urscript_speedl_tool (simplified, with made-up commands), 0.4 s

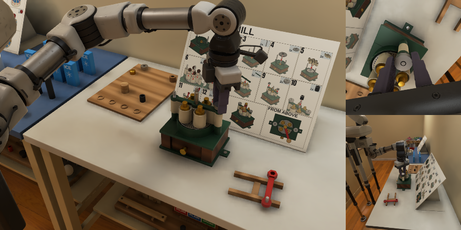R 110 489 694, 0 100 0, 22 0 -97, 27. Base. Camera 645, -1 60 80, 100 1 0

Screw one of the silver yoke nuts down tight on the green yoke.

speedl(in_tool([0.000, -0.001, 0.001, 0.00, 0.00, 0.80]), a=5)
rq_move(255)
set_base([0.000, 0.000, 0.000])
